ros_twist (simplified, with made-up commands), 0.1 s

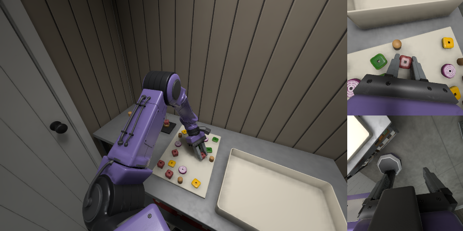R 374 -403 356, 0 0 -100, 0 -100 0, 94. L 481 347 34, 2 -59 -81, -100 -4 0, 31. Base. Head 55 36. Camera 100 71 620, 46 66 -59, 82 -58 0

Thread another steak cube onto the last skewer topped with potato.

right_twist: {linear: {x: 0.000, y: 0.000, z: 0.000}, angular: {x: 0.00, y: 0.00, z: 0.00}}
right_gripper: {position: 0.094}
left_twist: {linear: {x: -0.001, y: 0.001, z: 0.100}, angular: {x: 0.00, y: 0.00, z: 0.00}}
left_gripper: {position: 0.028}
cmd_vel: {linear: {x: 0.000, y: 0.000}, angular: {z: 0.00}}
head: {pan: 0.00, tilt: 0.00}
